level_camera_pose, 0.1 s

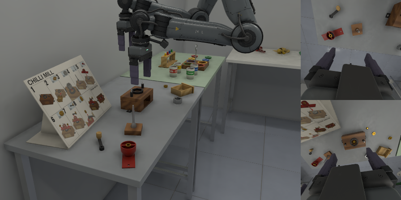R -113 271 1336, 0 100 0, 39 0 92, 94. L -34 320 995, 0 100 0, 42 0 91, 94. Base. Camera 581, 0 38 92, 100 0 0
R472568584500600500539500592094 L491580499500600500542500591094 B500500500

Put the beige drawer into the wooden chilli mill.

R480574589500600500531500595054 L489589503500600500542500591054
